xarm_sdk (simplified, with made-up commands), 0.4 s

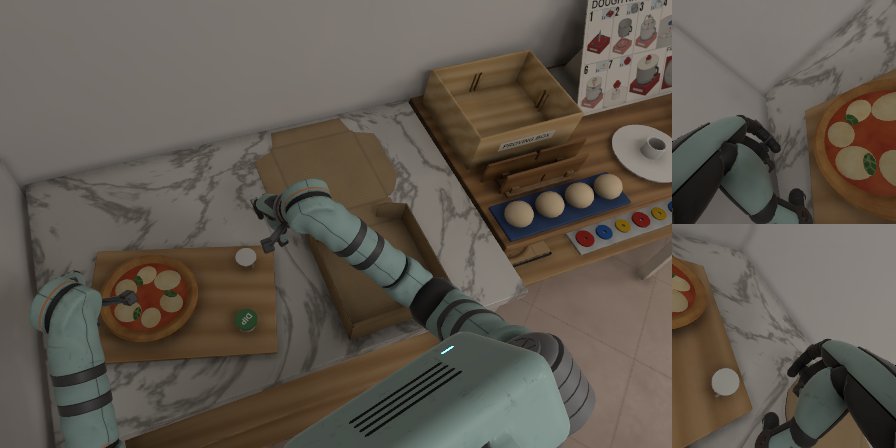R 545 -166 136, -1 3 -100, 100 0 -1, 30, tips 13 10 91, 13 68 92, 5 36 62. L 587 169 120, -1 -3 -100, -100 1 1, 30, tips 13 -10 91, 13 -69 92, 5 -36 62. Base. Camera 55 124 1009, 41 -38 -83, -58 -81 9
right.set_servo_cartesian([545.2, -165.7, 136.3, -179.6, -1.5, 89.9])
right.set_gripper_position(312)
right.move_thumb(12.7, 10.1, 91.0)
right.move_index(12.8, 68.3, 91.5)
right.move_middle(5.1, 36.4, 62.2)
left.set_servo_cartesian([587.2, 169.2, 119.7, 179.4, -1.6, -90.3])
left.set_gripper_position(316)
left.move_thumb(12.5, -10.0, 90.9)
left.move_index(13.0, -68.6, 91.5)
left.move_middle(5.2, -36.3, 62.3)
base.move(0.0, 0.0, 0.0)

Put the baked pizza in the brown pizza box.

right.set_servo_cartesian([547.0, -164.9, 135.0, -179.5, -1.5, 89.9])
right.set_gripper_position(310)
right.move_thumb(12.9, 10.5, 91.2)
right.move_index(12.7, 68.5, 91.0)
right.move_middle(5.1, 36.4, 62.3)
left.set_servo_cartesian([589.2, 169.7, 118.1, 179.2, -1.5, -90.3])
left.set_gripper_position(317)
left.move_thumb(12.6, -10.0, 91.2)
left.move_index(12.9, -68.8, 91.6)
left.move_middle(5.2, -36.4, 61.6)
base.move(5.0, -85.7, 9.2)
